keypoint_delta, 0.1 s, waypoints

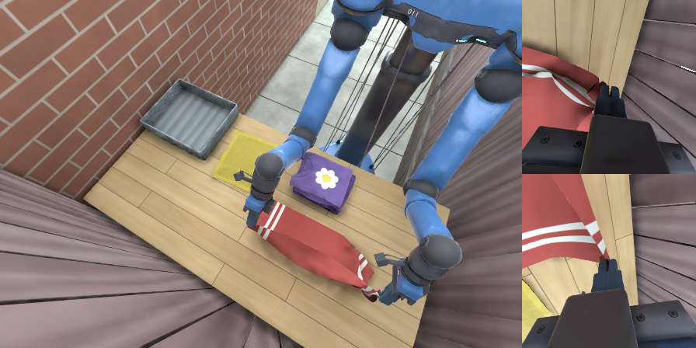R -53 768 182, -26 85 -47, -42 -53 -74, 2. L 324 767 -35, -27 85 -46, -42 -53 -73, 2. Base. Camera 977, -3 91 41, 100 3 0

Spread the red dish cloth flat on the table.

R497505497501502501497496494 L498505497498496495502501502 B501500500
